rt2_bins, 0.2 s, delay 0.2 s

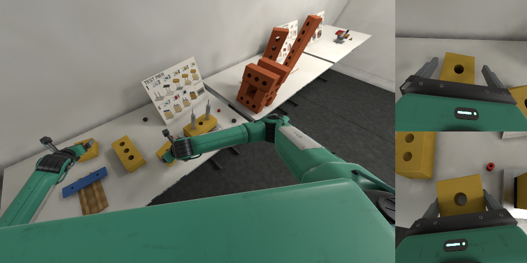R 466 99 68, 40 41 -82, 72 -69 1, 96. L 558 559 89, 79 25 -56, 31 -95 0, 110. Base. Camera 127 -7 687, 59 -8 -80, -13 -99 0

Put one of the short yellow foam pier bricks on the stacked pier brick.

0 133 115 162 128 128 126 35 128 128 128 128 128 128 0 128 128 128
